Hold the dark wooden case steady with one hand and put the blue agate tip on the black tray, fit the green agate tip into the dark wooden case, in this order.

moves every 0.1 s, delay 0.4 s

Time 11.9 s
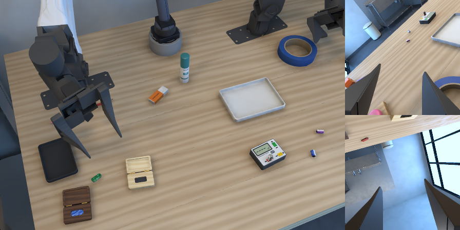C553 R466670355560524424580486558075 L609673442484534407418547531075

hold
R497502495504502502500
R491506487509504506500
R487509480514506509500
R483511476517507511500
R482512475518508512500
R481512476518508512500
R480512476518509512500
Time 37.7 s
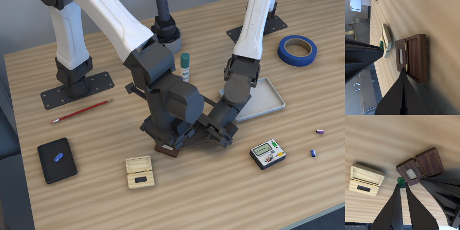C553 R495692373516598486568499573012 L507701373441553440533584542000

hold
hold
hold
R500505502500499500500
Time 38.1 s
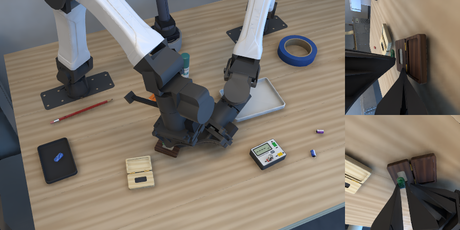C553 R499696374520598491548498588012 L507701373441553440533584542000

R500507502498499499500
hold
R500503502
hold
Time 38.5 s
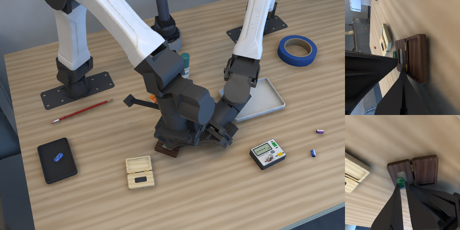C553 R500697374521597491545498590012 L507701373441553440533584542000

hold
hold
R498501502
R497502502
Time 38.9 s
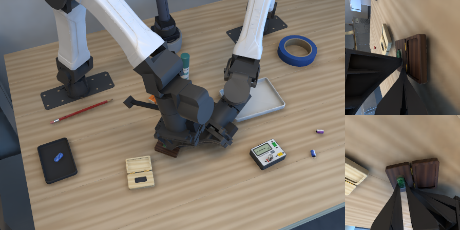C553 R500698375522597490544499590012 L507701373441553440533584542000

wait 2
R497502502501500501490
R496502502501500501510
R496502502501499501509
hold
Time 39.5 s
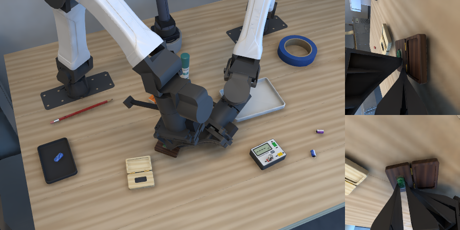C553 R500698375523597490544499590012 L507701373441553440533584542000

hold
hold
hold
R497498502
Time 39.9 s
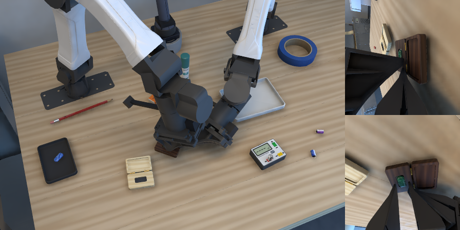C553 R499698375523597490544499590020 L507701373441553440533584542000

R497494502500500501500 L513545522
R497489501500500500500 L510534517512499493500
R500485498500501499500 L506522511508499495500
R502483498499504498500 L503510506504499497500
R502483498498508498500 L504498501501499499500
R501486499498514499500 L509489503500499499500
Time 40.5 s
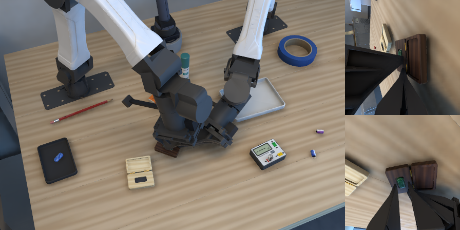C553 R499698375522597491544499590020 L507701373441553440533584542000

R500491498497519499500 L516481509
R500494499497522500500 L530473514
R501494500497523499514 L541469518499500500525
R500496501497522499500 L549471523
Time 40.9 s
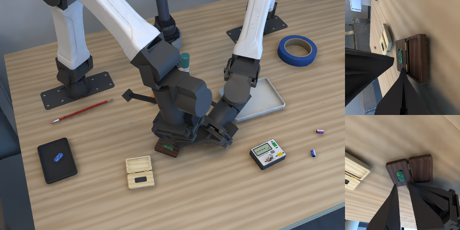C553 R499693375522597489548499588020 L506700373440553440533585541000

R499497502497522500517 L549475526
R498498503497522500500 L545479526
R498500503497523500514 L538482524
R498501503497523500500 L525488517
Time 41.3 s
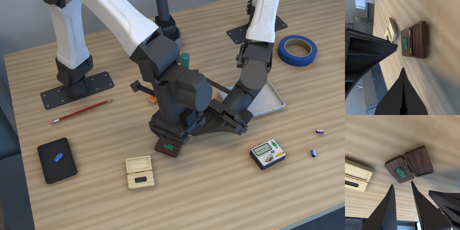C553 R499691375519596481569501573034 L517691378441553439533585541008

R498502502497523500513
R498502502497522500500 L505498504
R498503501497523500500
R498503501497523500500
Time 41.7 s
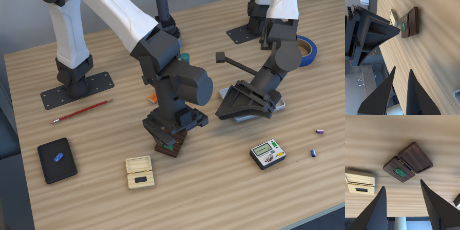C553 R499691375513595473585503552062 L532684385441553439533585541025

R497504501497523500500
R497505502498522500500
R497505502498522500500
R497505502498523501500
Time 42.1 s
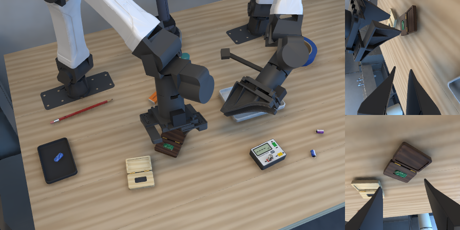C553 R499691376506594467596504528075 L534684386441553439533585542025

R497505501497523501500
R498504500497523500500
R499503499497523500500
R500502499497523500500
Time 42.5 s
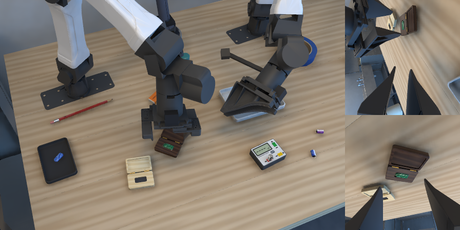C553 R498692376497593464600503502075 L534684386441553439533585542025

R500502499497521500500
R500501500498516500500
R500501500499510500500
R500500500499505500500
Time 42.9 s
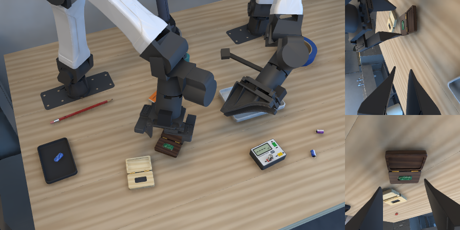C553 R497694376487592463597504474075 L534684386441553439533585542025

hold
hold
R501507499499499500500
R501514497
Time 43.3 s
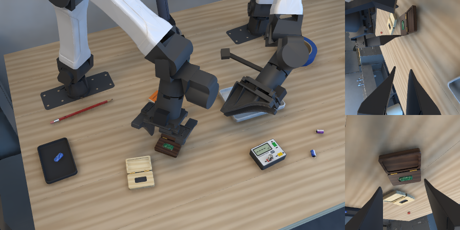C553 R497694376481592465591503458075 L534684386441553439533585542025

R501519497499498500500
R500519499499498500500
R499514500
R499509500
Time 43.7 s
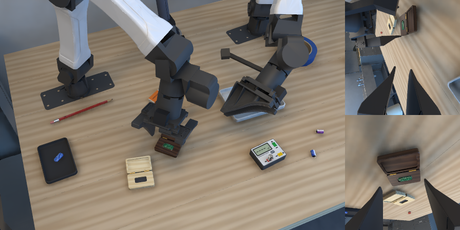C553 R497695376481591464590502457075 L534684386441553439533585542025

hold
hold
R499504499499500501496
hold
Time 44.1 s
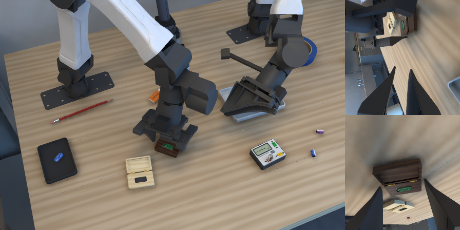C553 R498700376482591463591501459075 L534684386441553439533585542025

R498504500500500501496
hold
R499504501500499501496
hold
R499504500500500501496
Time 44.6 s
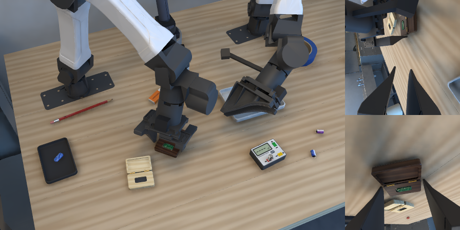C553 R498700375483591462591500459067 L534684386441553439533585542025

hold
R499504500500500501496
hold
hold
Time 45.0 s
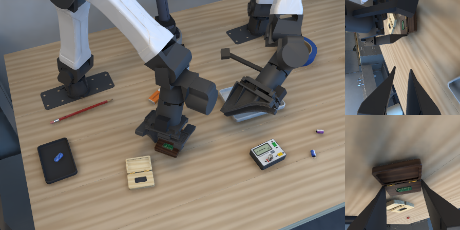C553 R498700375483591462591500459060 L534684386441553439533585542025

hold
R498494500
R496484499500499501500
R491472493500495501500
R485465484500491499500
R473472472500488498500
R462484465500486498500
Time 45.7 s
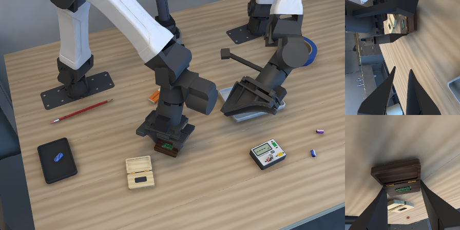C553 R497700375482591462591501458059 L534684386441553439533585542025

R455494461500485499500
R453499460500485500500
R452501459501484500500
R451501459501484499500
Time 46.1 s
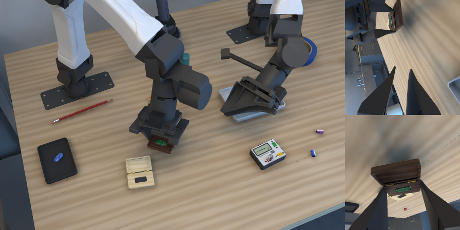C553 R492691371485591462594502466059 L534684386441553439533585542025

R450501458501485499500
R449500457500485499500
R451503458500485499500
R454508460500485499500
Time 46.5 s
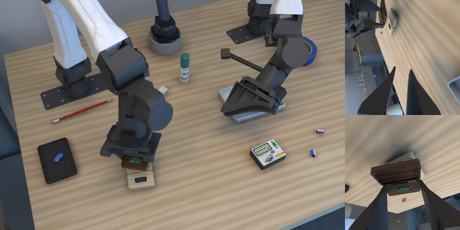C553 R477690357492591460599501483059 L534684387441553439533585542025

R462519466500486499500
R470528474500488500500
R482530483500492500500
R492525492500496500516
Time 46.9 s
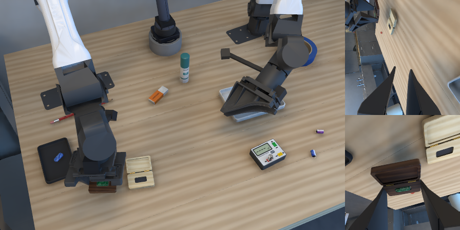C553 R460691343500592460600501501059 L534684387441553439533585542025

R498517498
hold
hold
hold
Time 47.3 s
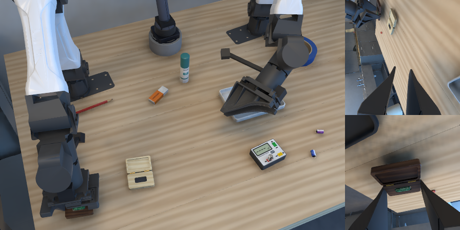C553 R449699334505592461599501515059 L534684387441553439533585542025

hold
R502498501
R501486502
R501469506500499499500
R500453509499500500500
R498447511
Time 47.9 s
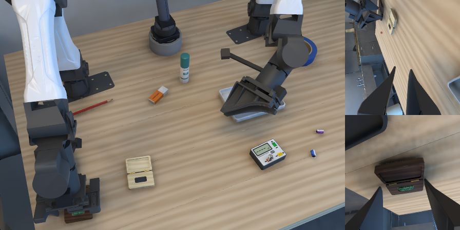C553 R448701333504592461599502515075 L534684387441553439533585542025

R497452512498501500500
R498469511
hold
hold
